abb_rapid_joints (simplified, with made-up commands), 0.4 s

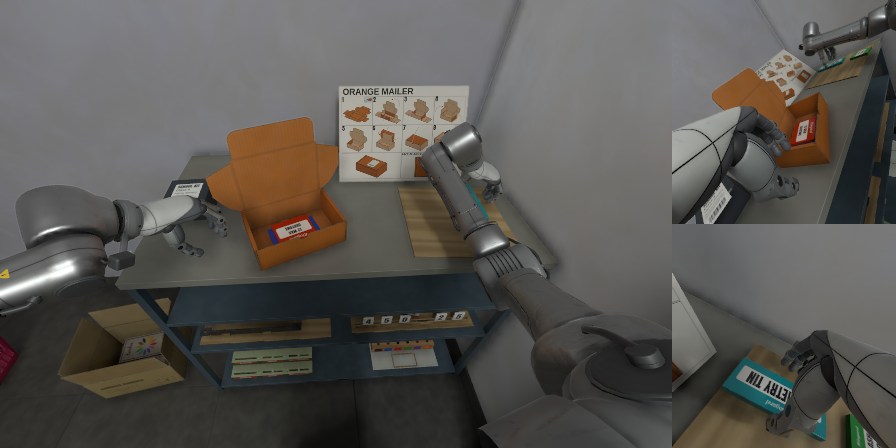R joints 36 36 1 68 -7 -104 98, 649 -641 881, 17 -6 -98, -31 -95 0, 75, tips 12 7 134, 25 99 136, 6 98 135, -11 98 131. L joints 56 63 -61 128 53 -42 31, 591 92 983, 15 -21 -97, -56 79 -26, 40, tips 14 -23 134, 25 -79 135, 6 -79 136, -12 -79 131. Torso joints 706. Base. Head -19 44. Camera 134 -28 1409, 68 -23 -69, -32 -95 0
T_ROB_R: MoveAbsJ [35.9,36.1,0.7,68.1,-6.6,-104.2,97.7], v10, fine, tool0;
T_ROB_R: g_MoveTo 74.9;
T_ROB_R: Set_thumb [11.5,7.4,134.0];
T_ROB_R: Set_index [24.7,99.3,135.5];
T_ROB_R: Set_middle [6.4,97.9,135.3];
T_ROB_R: Set_ring [-11.3,98.2,131.4];
T_ROB_L: MoveAbsJ [55.9,63.1,-61.4,128.2,53.4,-41.6,31.0], v10, fine, tool0;
T_ROB_L: g_MoveTo 39.9;
T_ROB_L: Set_thumb [14.0,-22.9,134.5];
T_ROB_L: Set_index [24.8,-78.9,135.2];
T_ROB_L: Set_middle [6.4,-79.0,135.5];
T_ROB_L: Set_ring [-11.6,-79.5,130.9];
Set_torso [705.7];
Set_base [0.0,0.0,0.0];
Set_head [-18.9,43.5];

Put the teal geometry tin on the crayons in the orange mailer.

T_ROB_R: MoveAbsJ [35.0,35.9,-0.4,66.9,-5.8,-102.2,99.3], v50, fine, tool0;
T_ROB_R: g_MoveTo 77.5;
T_ROB_R: Set_thumb [10.6,4.1,134.1];
T_ROB_R: Set_index [24.8,97.6,135.5];
T_ROB_R: Set_middle [6.4,97.5,135.3];
T_ROB_R: Set_ring [-11.3,98.0,131.4];
T_ROB_L: MoveAbsJ [55.9,63.1,-61.4,128.1,53.4,-41.6,31.0], v10, fine, tool0;
T_ROB_L: g_MoveTo 39.7;
T_ROB_L: Set_thumb [14.0,-23.6,134.5];
T_ROB_L: Set_index [24.8,-78.0,135.7];
T_ROB_L: Set_middle [6.4,-79.5,135.8];
T_ROB_L: Set_ring [-11.6,-78.8,130.8];
Set_base [0.0,0.1,0.0];
Set_head [-18.8,43.5];
